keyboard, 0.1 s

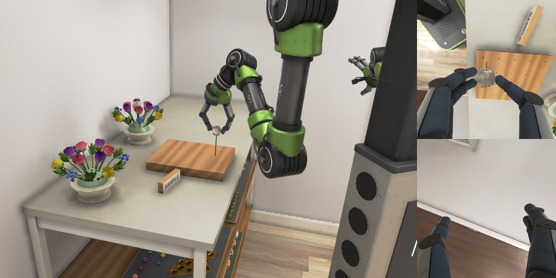R 635 309 1455, -5 22 97, -39 -90 18, 126, tips 0 -75 146, 12 74 147, -12 74 147. L 42 430 1124, 0 100 0, -96 0 26, 31, tips 0 23 145, 12 -25 147, -12 -24 147. Base. Camera 1471, 1 39 92, 100 -3 0

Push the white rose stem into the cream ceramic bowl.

L> a18 r12 w3 q1 x15
